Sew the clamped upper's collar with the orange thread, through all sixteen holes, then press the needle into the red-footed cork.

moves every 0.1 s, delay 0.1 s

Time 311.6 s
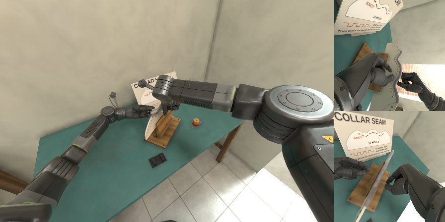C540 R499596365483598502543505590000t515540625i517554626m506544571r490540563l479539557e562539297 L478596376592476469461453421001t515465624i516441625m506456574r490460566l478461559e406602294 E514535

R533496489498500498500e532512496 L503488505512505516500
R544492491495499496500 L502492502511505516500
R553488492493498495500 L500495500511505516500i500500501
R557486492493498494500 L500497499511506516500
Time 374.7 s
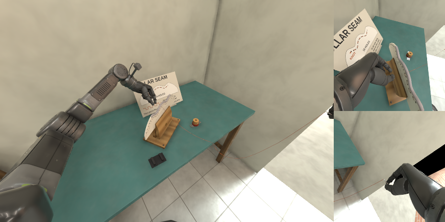C540 R656578338511596525538472588000t515540624i516554626m507544570r490541563l479540557e636546226 L480593384547576455458474413001t515465625i516441625m507456574r491460566l479461559e414571317 E514535

R457510522508499520500 Le500497501
R458510521508499521500
R458509521507498521500
R458510520507498521500
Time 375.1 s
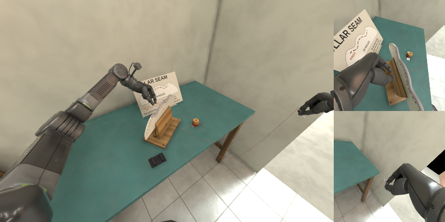C540 R638582348484592536544474586000t515540624i516554626m507544570r490541563l479540557e636546230 L480592384547576455458474413001t515465625i516441625m507456574r491460566l479461559e414570317 E514535

R457508520507498521500
R456508519506499521500 L499499500
R457507518506499521500
R456507518506499521500
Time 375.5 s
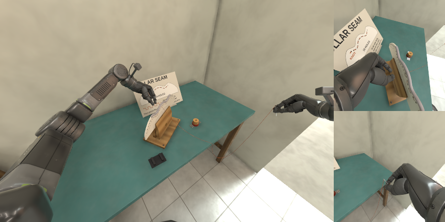C540 R620586356458580542549480585000t515540624i516554626m507544570r490541563l479540557e635549236 L480593384547576455458474413001t515465625i516441625m507456574r491460566l479461559e414570317 E514535

R456507517506498522500
R455507517505498521500
R455507516505498521500e493512519
R454507515505499521500e492512520
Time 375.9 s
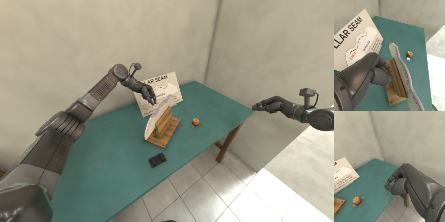C540 R602588364436561546551489585000t515540624i516554626m507544570r490541563l479540557e633555242 L480593384547576455458474413001t515465625i516441625m507456574r491460566l479461559e414570317 E514535

R455507514505499521500e491515520
R454506513505499522500e490517521
R454505512505499521500e488517523
R453506511505499521500e487513522
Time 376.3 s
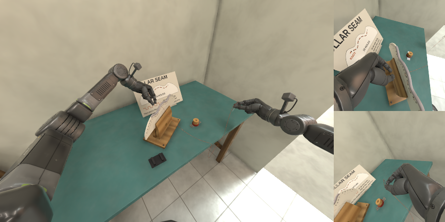C540 R583590370420536549552499586000t515540624i516554626m507544570r490541563l479540557e629560250 L480592384547576455458474413001t515465625i516441625m507456574r491460566l479461559e414570316 E514535

R452505509505499521500e484513525
R452505508505500521500e483517524
R451504506505500521500e480523524
R451504505505500522500e478527522
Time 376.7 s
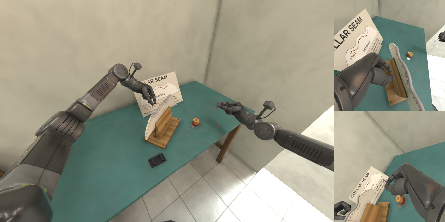C540 R564591374413509549550508586000t515540624i516554626m507544570r490541563l479540557e624565259 L480593384547576455458474413001t515465625i516441625m507456574r491460566l479461559e414570316 E514535

R452502504505500522500e475528521
R452503502505501522500e473530520
R451502500504502522500e470530519
R451503498503502522500e467531518
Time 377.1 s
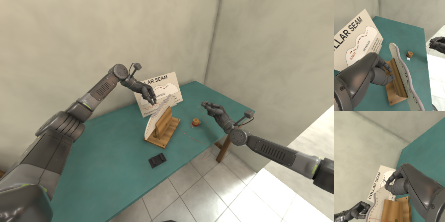C540 R545592376415479549546517587000t515540624i516554626m507544570r490541563l479540557e614576268 L480593384547576455458474413001t515465625i516441625m507456574r491460566l479461559e414570316 E514535

R452501497504503521500e464531516
R452501495503503521500e461532514
R451500493502504521500e458531513
R453500492502505521500e455529511
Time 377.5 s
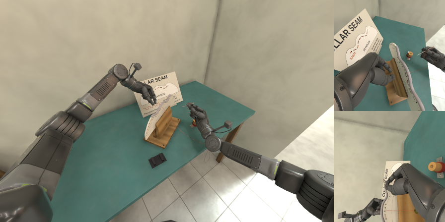C540 R526592375427453551543527586000t515540624i516554626m507544570r490541563l479540557e601589274 L480593384547576455458474413001t515465625i516441625m507456574r491460566l479461559e414570316 E514535

R458500491501505519500e457525508
R463499491500504516500
R473498493500503511500
R482498494500502507500
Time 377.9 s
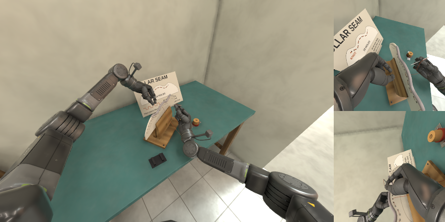C540 R510592372444437554541536584000t515540624i516554626m507544570r490541563l479540557e584599277 L481593384547576455458474413001t515465625i516441625m507456574r491460566l479461559e414570316 E514535

R492498497500501504500
hold
hold
hold
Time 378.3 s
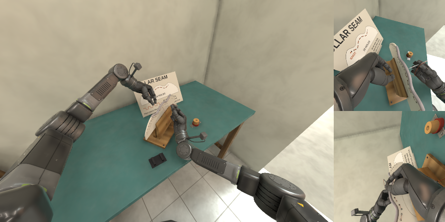C540 R507591371448435555540538583000t515540624i516554626m507544570r490541563l479540557e579602277 L481593384547576455458474413001t515465625i516441625m507456574r491460566l479461559e414570316 E514535

hold
hold
R502499499
R503499499
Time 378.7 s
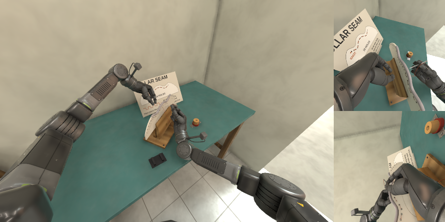C540 R507591371448435555540538583000t515540624i516554626m507544570r490541563l479540557e579601277 L481593384547576455458474413001t515465625i516441625m507456574r491460566l479461559e414570316 E514535

hold
hold
hold
hold
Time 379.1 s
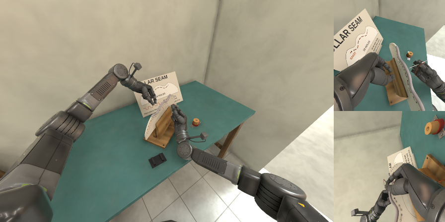C540 R508591371448435555540538583000t515540624i516554626m507544570r490541563l479540557e579601277 L481593384547576455458474413001t515465625i516441625m507456574r491460566l479461559e414570316 E514535

hold
hold
hold
hold
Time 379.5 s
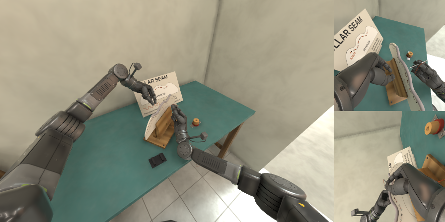C540 R508591371448435555540538583000t515540624i516554626m507544570r490541563l479540557e579601277 L481593384547576455458474413001t515465625i516441625m507456574r491460566l479461559e414570316 E514535

hold
hold
hold
hold
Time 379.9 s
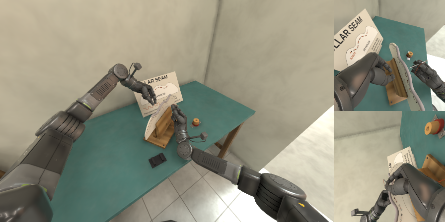C540 R508591371448435555540538583000t515540624i516554626m507544570r490541563l479540557e579601277 L481593384547576455458474413001t515465625i516441625m507456574r491460566l479461559e414570316 E514535

hold
hold
hold
hold
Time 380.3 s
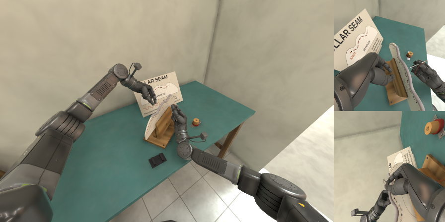C540 R508591371448435555540538583000t515540624i516554626m507544570r490541563l479540557e579601277 L481593384547576455458474413001t515465625i516441625m507456574r491460566l479461559e414570316 E514535

hold
hold
hold
hold
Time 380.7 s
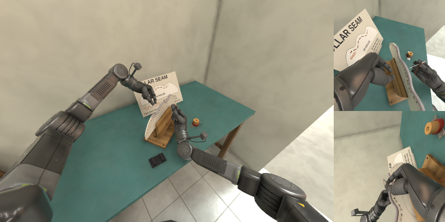C540 R508591371448435555540538583000t515540624i516554626m507544570r490541563l479540557e579601277 L481593384547576455458474413001t515465625i516441625m507456574r491460566l479461559e414570316 E514535

hold
hold
hold
hold
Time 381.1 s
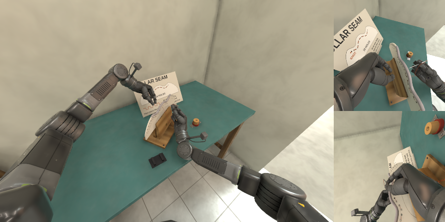C540 R508591371448435555540538583000t515540624i516554626m507544570r490541563l479540557e579601277 L481593384547576455458474413001t515465625i516441625m507456574r491460566l479461559e414570316 E514535

hold
hold
hold
hold
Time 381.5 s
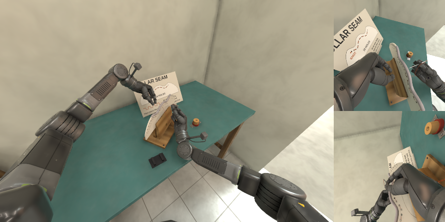C540 R508591371448435555540538583000t515540624i516554626m507544570r490541563l479540557e579601277 L481593384547576455458474413001t515465625i516441625m507456574r491460566l479461559e414570316 E514535

hold
hold
hold
hold
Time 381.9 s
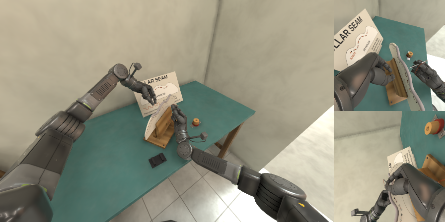C540 R508591371448435555540538583000t515540624i516554626m507544570r490541563l479540557e579601277 L481593384547576455458474413001t515465625i516441625m507456574r491460566l479461559e414570316 E514535

hold
hold
hold
hold
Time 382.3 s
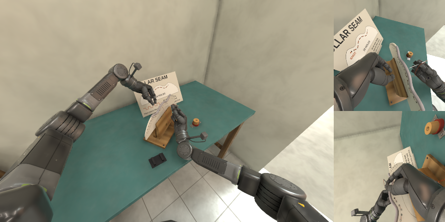C540 R508591371448435555540538583000t515540624i516554626m507544570r490541563l479540557e579601277 L481593384547576455458474413001t515465625i516441625m507456574r491460566l479461559e414570316 E514535

hold
hold
hold
hold
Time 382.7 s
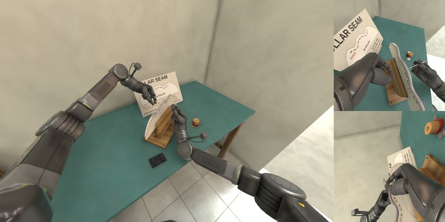C540 R508591371448435555540538583000t515540624i516554626m507544570r490541563l479540557e579601277 L481593384547576455458474413001t515465625i516441625m507456574r491460566l479461559e414570316 E514535

hold
hold
hold
hold
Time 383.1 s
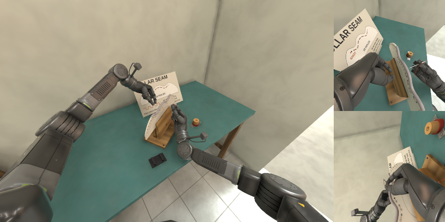C540 R508591371448435555540538583000t515540624i516554626m507544570r490541563l479540557e579601277 L481593384547576455458474413001t515465625i516441625m507456574r491460566l479461559e414570316 E514535

hold
hold
hold
hold
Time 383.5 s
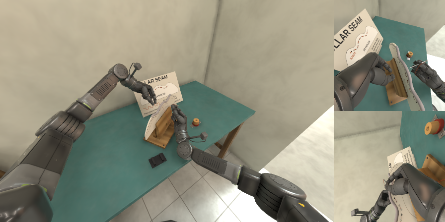C540 R508591371448435555540538583000t515540624i516554626m507544570r490541563l479540557e579601277 L481593384547576455458474413001t515465625i516441625m507456574r491460566l479461559e414570316 E514535

hold
hold
hold
hold
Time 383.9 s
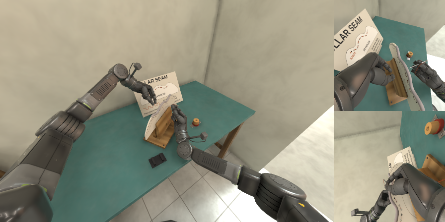C540 R508591371448435555540538583000t515540624i516554626m507544570r490541563l479540557e579601277 L481593384547576455458474413001t515465625i516441625m507456574r491460566l479461559e414570316 E514535

hold
hold
hold
hold
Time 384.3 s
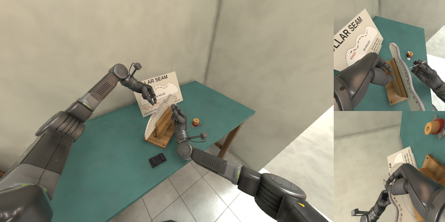C540 R508591371448435555540538583000t515540624i516554626m507544570r490541563l479540557e579601277 L481593384547576455458474413001t515465625i516441625m507456574r491460566l479461559e414570316 E514535

hold
hold
hold
hold
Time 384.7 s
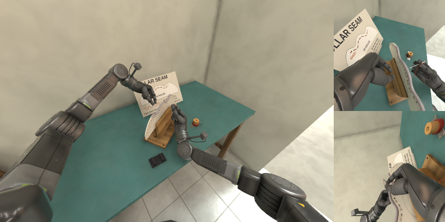C540 R508591371448435555540538583000t515540624i516554626m507544570r490541563l479540557e579601277 L481593384547576455458474413001t515465625i516441625m507456574r491460566l479461559e414570316 E514535

hold
hold
hold
hold
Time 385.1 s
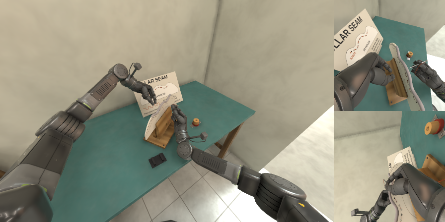C540 R508591371448435555540538583000t515540624i516554626m507544570r490541563l479540557e579601277 L481593384547576455458474413001t515465625i516441625m507456574r491460566l479461559e414570316 E514535

hold
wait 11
R498498500501500501500
R496498501502500503500
R496499501502499503500
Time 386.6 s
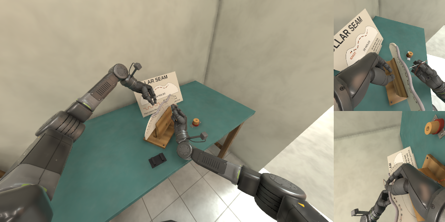C540 R507591372448435555540538583000t515540624i516554626m507544570r490541563l479540557e579602278 L481593384547576455458474413001t515465625i516441625m507456574r491460566l479461559e414570316 E514535

R497500501502500502500
R497499501501500501500
R496499501
R497499501
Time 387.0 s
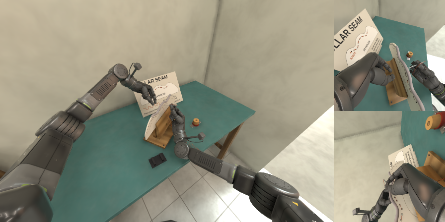C540 R506591372450432553538537584000t515540624i516554626m507544570r490541563l479540557e575602278 L481593384547576455458474413001t515465625i516441625m507456574r491460566l479461559e414570316 E514535

R496500500
R498500499499498496500
R499499497497496492500e512492502
R501498497495495490500
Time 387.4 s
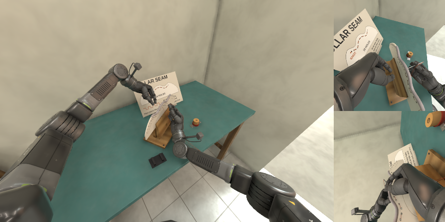C540 R504592373448433553538537585000t515540624i516554626m507544570r490541563l479540557e575602279 L481593384547576455458474413001t515465625i516441625m507456574r491460566l479461559e414570316 E514535

R500498497495495489500
R499498499495495489500
R498498499496496490500
R499499500497497492500
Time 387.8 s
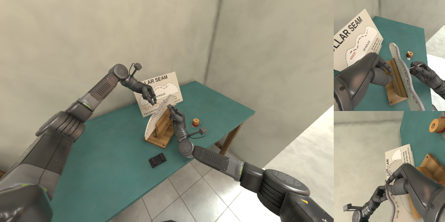C540 R503592373436445553538537585000t515540624i516554626m507544570r490541563l479540557e581598279 L481593384547576455458474413001t515465625i516441625m507456574r491460566l479461559e414570316 E514535

R499499499497497494500
hold
hold
hold
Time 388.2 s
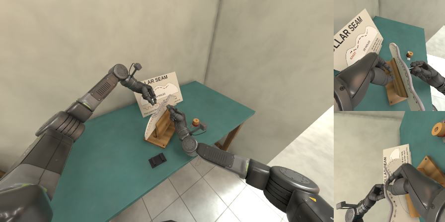C540 R502593373429453553538538585000t515540624i516554626m507544570r490541563l479540557e585595280 L481593384547576455458474413001t515465625i516441625m507456574r491460566l479461559e414570316 E514535

hold
hold
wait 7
R497499501 L506499496502501505500
R493500503 L512499493504503509500
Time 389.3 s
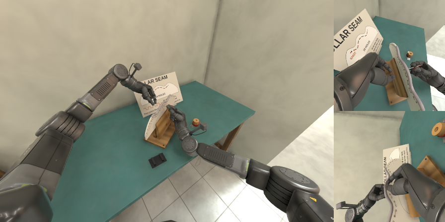C540 R502593373429453553538538584000t515540624i516554626m507544570r490541563l479540557e585595280 L481593384547576455458474413001t515465625i516441625m507456574r491460566l479461559e414570316 E514535

R491501504e490498506 L517498491506504511500
R492501503 L516498491506503511500
R493500502 L514498492505503510500
R494500502 L511498493504503508500
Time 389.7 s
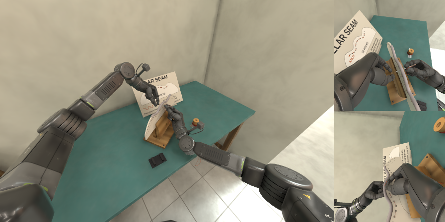C540 R499593374429453553538538585000t515540624i516554626m507544570r490541563l479540557e581595282 L485593381534584459458474413001t515465625i516441625m507456574r491460566l479461559e416568318 E514535

R496500501 L508498495503502506500
R497499500 L506499496502501504500
R499499500
hold
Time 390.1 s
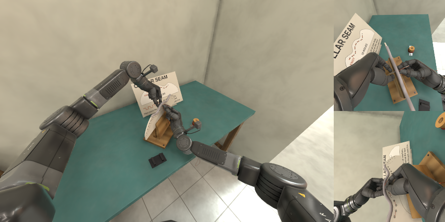C540 R497594375429453553538538585000t515540624i516554626m507544570r490541563l479540557e579595282 L488593380525589462458474413001t515465625i516441625m507456574r491460566l479461559e418566319 E514535

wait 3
L501499499
hold
hold
Lt500494500i501505500
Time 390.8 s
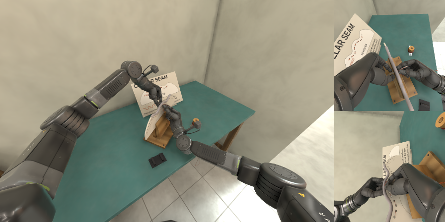C540 R497594375429453553538538585000t515540624i516554626m507544570r490541563l479540557e579595282 L488593380525589462458474413001t515465625i516441625m507456574r491460566l479461559e418566319 E514535

hold
Lt500494500i501505500
L501498499t499498499i500504500
Lt500496499i500502499m500500498r499500499l500500499
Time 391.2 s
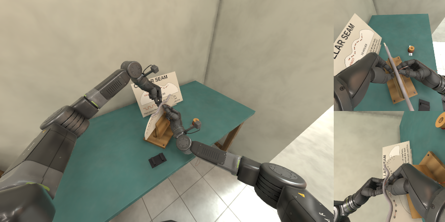C540 R497594375429453553538538585000t515540624i516554626m507544570r490541563l479540557e579595282 L488593380525589462458474413000t515460625i517445626m507456574r491460566l479461559e418566319 E514535

Rt500499500i500500499m500500502r500499501l500499501 Li500502498m500500497r499500498
Rt500496500i500503500m500500503r499500502l500500502 Lt501494498i501505498r500500497l500500498
Rt500495500i500505500m500500504r500499503l500499502 Lm500500498
Rt499495500i499504500r500500502
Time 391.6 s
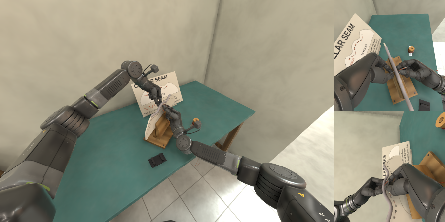C540 R497594376429453553538538584000t516539624i516555625m507544573r490541564l479540558e579595282 L489593380525589462458474413000t515459624i516446626m507456572r490460564l478461558e418566319 E514535

Rt499496500i499504500 Lt500496500r500499499
R502499497t499496500i499503500l500500501 L499499499502500500500
R505500496t499496501 L496500500504500498500
R509502494t499498501i500500501 L492500501507500497500
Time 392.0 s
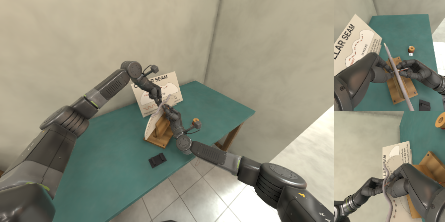C540 R497594375429453553538538585002t515535624i516559625m507544575r490540566l479539560e579595282 L488593380525589463458476413000t515458625i517447625m507456571r490459562l478461557e418566319 E514535

R510503493t500501500i500499500 L490500502510500495500
R508504492 L489500502512500494500
R507505493 L490501502512500494500
R505505494 L492501501511500495500
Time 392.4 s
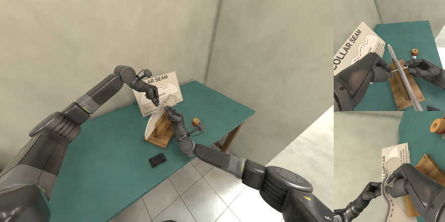C540 R500596373429453553538538584001t515535624i516558625m507544575r490540566l479539560e582596280 L484594382531592475457491410000t515457625i517448625m507456571r490459562l478461557e411570315 E514535

R504503495 L494501501508500496500
R503501497 L497499500505500497500t500500499i500501500m500500501r500500501
R502500498 Lt500501499i500499500m500500502r500500502l500500502
Lt500506500i499494500m500500503
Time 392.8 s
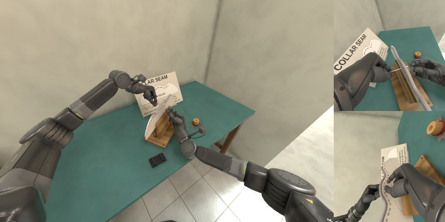C540 R501597372429453553538538585001t515535624i516558625m507544575r490540566l479539560e583597279 L482594383536592485457502410000t515458625i517447626m507456571r490459563l478461557e406572311 E514535

Lt500506500r500500502
Ll501500501
Lr500501501
hold
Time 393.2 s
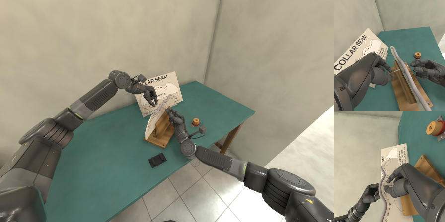C540 R501597372429453553538538584001t515535624i516558625m507544575r490540566l479539560e583597279 L482594383536592485457502410000t515464625i516442625m507456574r490459565l479461559e405573311 E514535

Lr500500501
L503498498501500503500
L508497495504500508500
L513496493506500512500
